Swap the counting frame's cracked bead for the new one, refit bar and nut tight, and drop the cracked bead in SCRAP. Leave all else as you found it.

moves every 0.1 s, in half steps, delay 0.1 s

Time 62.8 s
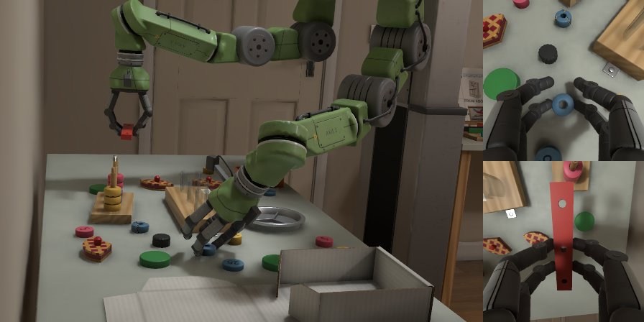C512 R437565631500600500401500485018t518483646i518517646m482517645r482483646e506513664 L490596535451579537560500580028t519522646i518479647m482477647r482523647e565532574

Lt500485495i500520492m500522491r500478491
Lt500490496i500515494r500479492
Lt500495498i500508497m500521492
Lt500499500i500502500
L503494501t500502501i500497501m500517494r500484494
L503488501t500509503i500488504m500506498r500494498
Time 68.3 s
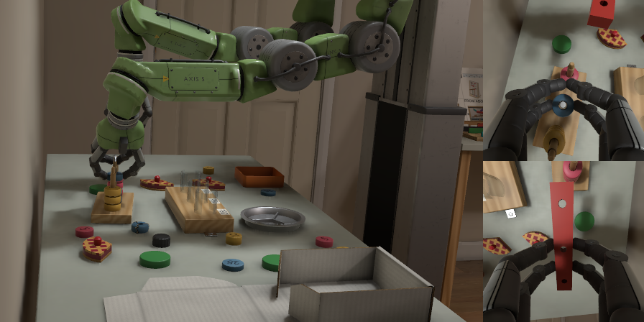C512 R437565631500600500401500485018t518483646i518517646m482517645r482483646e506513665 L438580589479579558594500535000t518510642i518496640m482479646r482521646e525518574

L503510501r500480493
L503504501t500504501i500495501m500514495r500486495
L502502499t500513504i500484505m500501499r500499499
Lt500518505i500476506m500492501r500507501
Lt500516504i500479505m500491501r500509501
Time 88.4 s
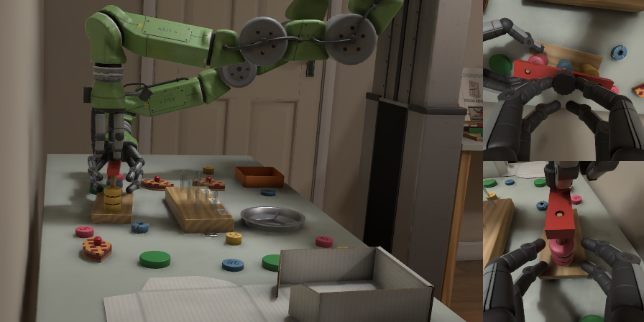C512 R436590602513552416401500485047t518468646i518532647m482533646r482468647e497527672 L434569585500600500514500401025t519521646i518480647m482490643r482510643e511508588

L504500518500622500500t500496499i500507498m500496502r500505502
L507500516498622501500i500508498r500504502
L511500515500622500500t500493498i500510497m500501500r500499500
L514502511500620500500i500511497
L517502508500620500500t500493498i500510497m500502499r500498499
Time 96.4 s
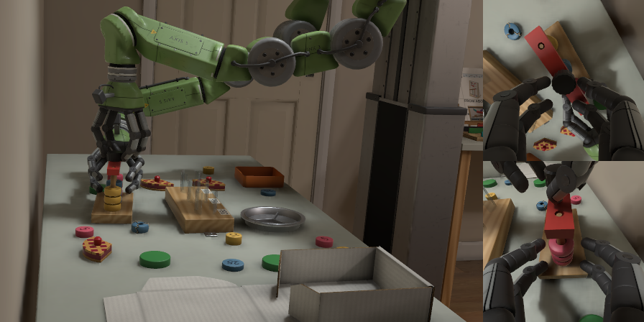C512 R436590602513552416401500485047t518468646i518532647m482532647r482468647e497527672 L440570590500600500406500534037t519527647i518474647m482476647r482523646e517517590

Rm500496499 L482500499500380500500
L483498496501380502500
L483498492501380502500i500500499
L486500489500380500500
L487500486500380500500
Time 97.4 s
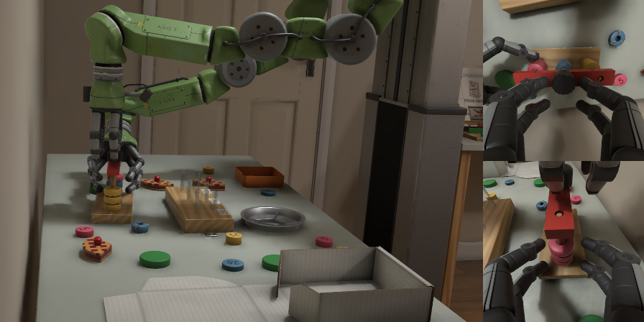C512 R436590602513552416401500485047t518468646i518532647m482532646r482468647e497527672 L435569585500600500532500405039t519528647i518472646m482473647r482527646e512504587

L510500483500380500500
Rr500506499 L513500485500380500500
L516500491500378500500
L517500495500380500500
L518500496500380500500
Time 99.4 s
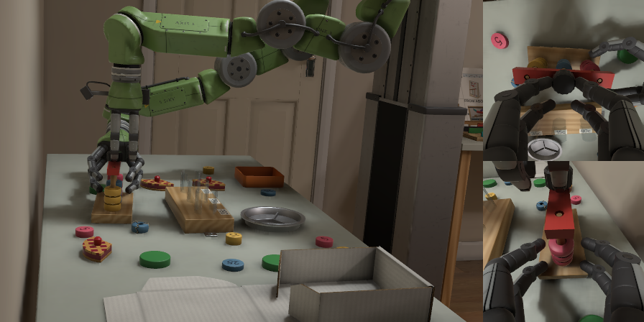C512 R436590602513552416401500485047t518468646i518532647m482532646r482468646e497527672 L443569587500600500482500598027t519521646i518478646m482483645r482517645e520498588

L500500489500566500500t500483493i500523491m500516492r500484493
Rr500506500 L497498484500596500500t500484494i500522492m500507497r500493498
L495498483500612500500t500487496i500518494m500503500r500497500
L490498482500618500500t500489497i500515496m500501501r500499501
Rm500498500 L487498486500620500500t500491497i500512496m500498501r500502501
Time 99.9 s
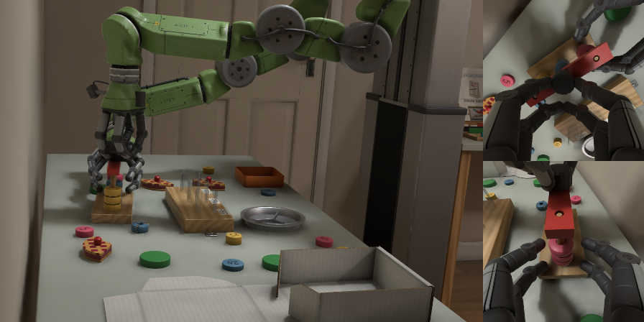C512 R436590603512552416401500485047t518468646i518532647m482532647r482468647e497528672 L442570583500600500562500579025t519520646i518479646m482494642r482507642e519502587

L484498489500622500500t500493498i500509498m500496502r500504502
L483500492500622500500t500494498i500506498m500494502r500506502
L481500497500620500500t500495499i500505499m500493503r500507503
Rm500498499 L483500501500620500500t500496499i500504499m500494502r500507502
Rr500505499 L483500505500620500500t500497499i500503499m500495501
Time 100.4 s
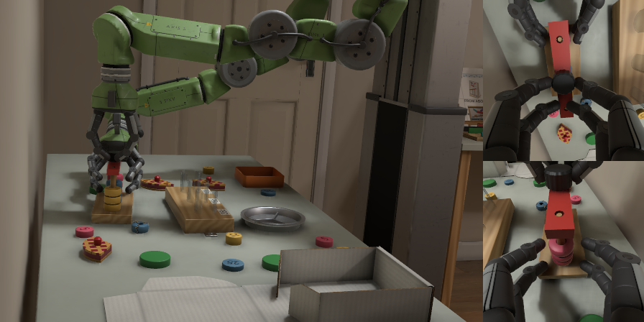C512 R436590603512552416401500485047t518468646i518532647m482532647r482468647e497528672 L439569581500600499600500494026t519521647i518478646m482487645r482513645e516504586

L484500509502620499500i500502500m500496501r500504501
L485500511500620500500r500503501
L489500514500620500500t500495499i500505499m500501500r500499500
L492500517500620500500t500493497i500509497m500505498r500495498
Rr500505500 L497500519500622500500t500492497
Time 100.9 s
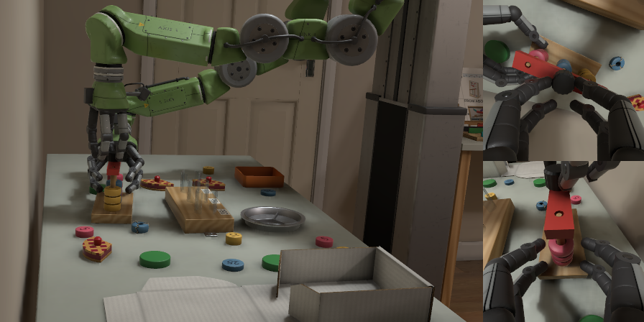C512 R436590602513552416401500485047t518468646i518532647m482532646r482468646e497528672 L435569584500600500533500406027t519521647i518478647m482485645r482516645e512506587

L500500520500622500500t500493498i500507498m500503499r500497499
L504500518500620500500i500507498r500499500
Rm500498501 L507500516500620500500t500491497i500509497m500502499r500498499
L513500514500620500500t500492498i500508498r500498500
L515500513500620500500t500493498i500507498m500500501r500501500
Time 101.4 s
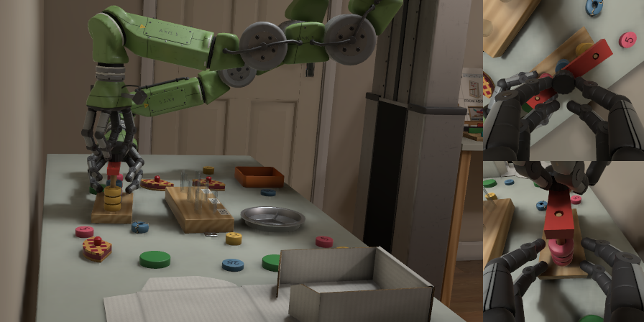C512 R436590602513552416401500485047t518468646i518532647m482532646r482468646e497528672 L436570589500600500433500426026t519521647i518478646m482489644r482512644e513511589

Rr500505500 L517500510500620500500t500494498i500506499m500498501r500502501
L518500505500620500500i500504499m500497501r500503501
Rm500499500 L519500503499620498500t499495499i500503499m500496501r500504501
L519500498499620498500t499496499i500502499m500496501r500504501
L517500495500608500500t500498499m500499500r500501500
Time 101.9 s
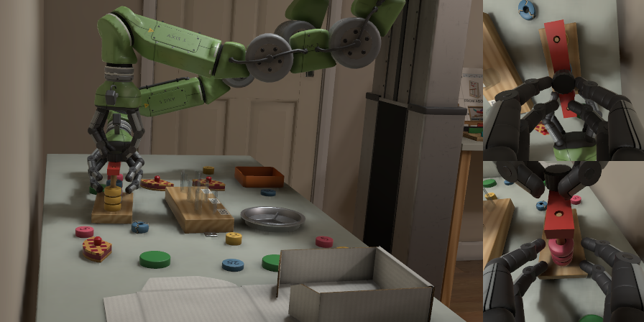C512 R436590602512552416401500485047t518468646i518532647m482532647r482468646e497528672 L440570590500600500403500524027t519521647i518478646m482485645r482516645e516516590

L513500494500584500500t501500500i500501500m500502500r500498500
Rm500499500 L509500496500554500500t500501500i500499500m500502499r500498499
L504500498500526500500t500501500m500500499r500500499
L499500498500494500500t500502500i500498500m500498500r500502500
L496500500500464500500t500503499i500497500m500497500r500504500
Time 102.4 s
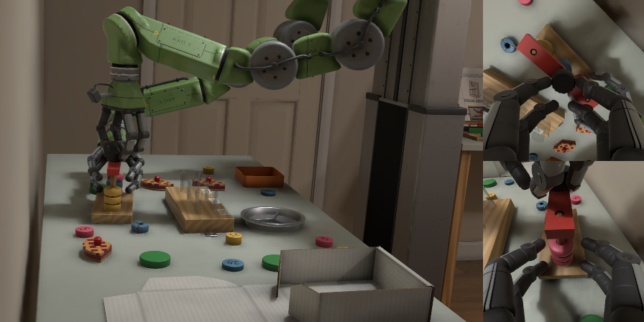C512 R436590602513552416401500485047t518468646i518532647m482532647r482468646e497528672 L442570590499600500422500562031t519523647i518476647m482486644r482515644e518519590

Rm500499500 L491500504500434500500t500506499i500494500m500490501r500509501
L487500506500406500500t499504500i500497500m500490502r500510502
L484500503500388500500m500491502
L482500499500382500500m500495501r500505501
L482498495500382500500t500499500m500497500
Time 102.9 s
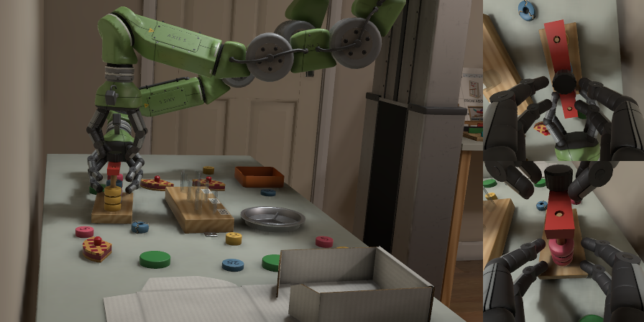C512 R436590602513552416401500485047t518468646i518532647m482532646r482468646e497528672 L438570590500600499402500483040t518528647i518472647m482474647r482526646e515514590

L483498492500382500500m500498500
Rr500504500 L486500489500382500500r500501500
Rr500504501 L487500486501382502500
L492500482501380502500
L496500482500380500500
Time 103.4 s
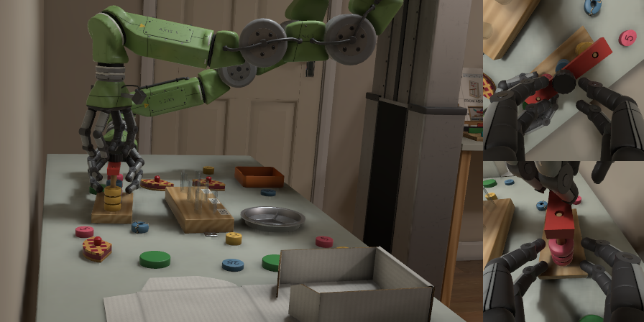C512 R436590602513552416401500485047t518468646i518532647m482532647r482468647e497527672 L435570587500600500467500406039t518527647i518472647m482473646r482527646e512507589

L501500482500382500500
L503500481500382500500
L505500482500382500500
L508498483500382500500
L514500487500382500500
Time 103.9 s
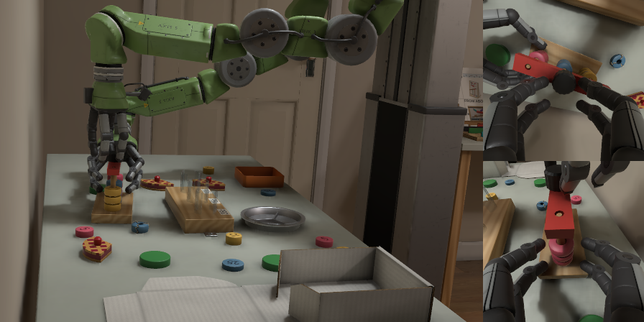C512 R436590602513552416401500485047t518468646i518532647m482532647r482468647e497527672 L435569583500600500565500424039t518527647i518472647m482473646r482527646e512503587

Rr500503500 L515500489500382500500
L518500492500382500500
L518500496500380500500
L520502500500380500500
L517500504500382500500
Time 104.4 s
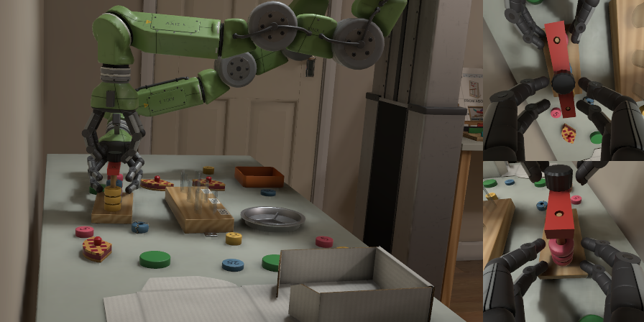C512 R436590602513552416401500485047t518468646i518532647m482532647r482468647e497527672 L439569582500600500600500510039t518527647i518472647m482473646r482527646e516500586

L517498508500382500500
L514500511500382500500
L513500514500382500500
Rm500499501 L508500514500382500500
L506500513500392500500t500494500i500505500m500505500r500495500
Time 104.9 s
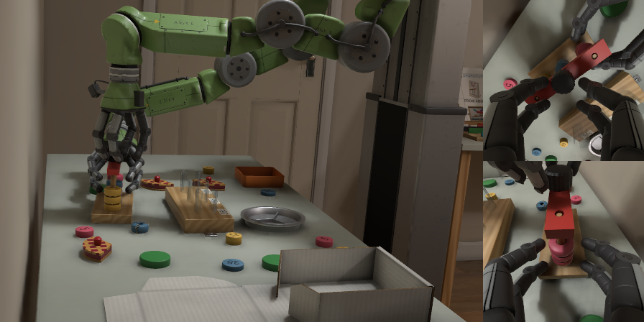C512 R436590602513552416401500485047t518468646i518532647m482532647r482468647e497527672 L443569584500600500541501591039t518527647i518472647m482473646r482527646e519498587

Rr500502500 L503502512502414499500
L501500508502446499500t500494500i500505500
L499500503500476500500t500496500i500505500m500505500r500495500
L500500500t500495499i500506499m500505499r500495499
Lt500488495i500515494m500514495r500486495
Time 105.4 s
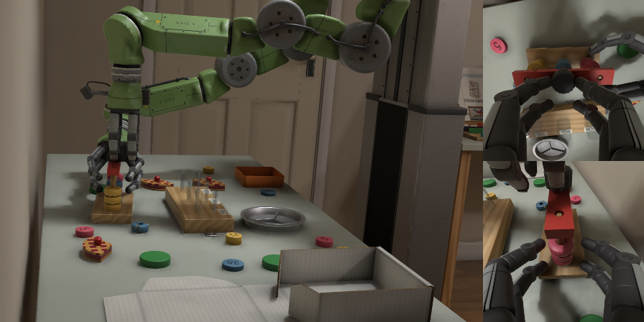C512 R436590602512552416401500485047t518468646i518532647m482532647r482468647e497528672 L443569586500600500489500599029t518522647i518477647m482480646r482520646e520498588

Lt500482492i500524490m500522491r500479491
Rm500501500 L498500496500514500500t500485494i500520492m500515494r500485494
L499498494500536500500t500487495i500518494m500506498r500494498
L499498487500568500500t500488496i500516495m500499501r500501501
L495498485500600500500t500490496i500514495m500497501r500502501
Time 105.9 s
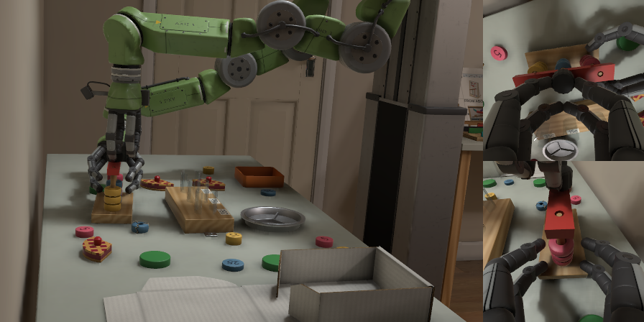C512 R436590602512552416401500485047t518468646i518532647m482532647r482468646e497528672 L444570585500600500514500599026t518520646i518478646m482493641r482507641e520500588

L492498482500618500500t500491497i500512496m500496501r500504501
L488500483500624500500t500493498i500510497m500495502r500505502
L485500487500626500500
L483500492500626500500t500491497i500512496m500499500r500501500
L481500495502626499500m500501499
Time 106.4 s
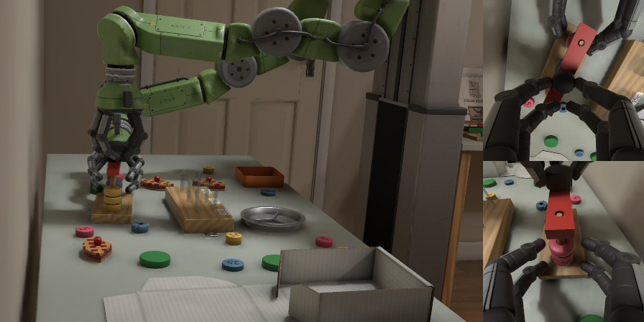C512 R436590602512552416401500485047t518468646i518532647m482532647r482468646e497528672 L440570582500600499594500534027t518521647i518478646m482488643r482512643e517503586

L480500500502626499500
L482500504500626500500t500490496i500513495m500502499r500498499
L484500509501626502500t500488496i500515495m500503499r500496499
L486500513500628500500i500516495m500504499
L488500516500626500500t500485495i500519493m500506498r500494498
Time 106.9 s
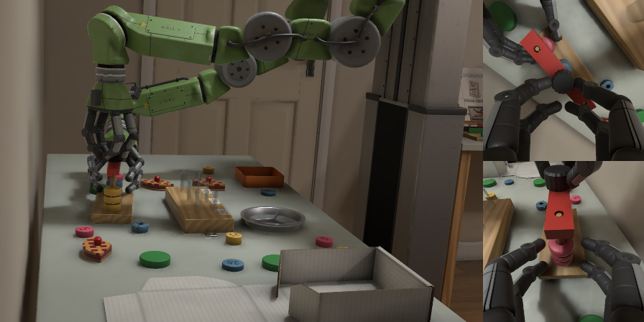C512 R436590602513552416401500485047t518468646i518532647m482532646r482468646e497528672 L436570582500600500579500439027t518521646i518478646m482491642r482509642e514505586

L493500518500626500500t500486495i500518494m500504499r500497499
L495500519500626500500t500487496i500516495m500501500r500499500
L499500518500614500500t500489497i500514496m500498501r500502501
L502500514502590499500t500491497i500512497m500496502r500504502
L504500509502558499500t500492497i500510497m500495502r500505502
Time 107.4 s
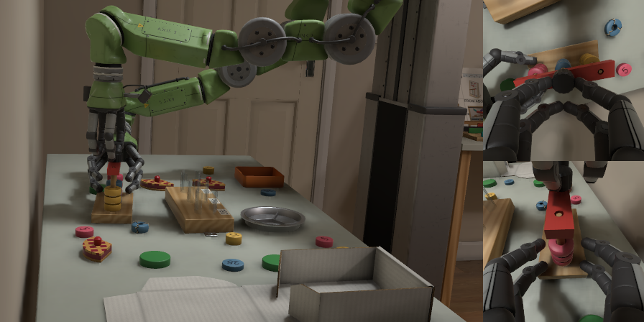C512 R436590602513552416401500485047t518468646i518532647m482532646r482468646e497528672 L434570587500600500479500402027t518521647i518478646m482492642r482508642e511508588

L504500505500526500500t500494498i500507498m500493502r500506502
Li500506498m500494502r500506502
Li500507498m500497501r500503501
Lt500490497i500511497m500503499r500498499e493538499
Rr500502501 Lt500488496i500514496m500506498r500494498
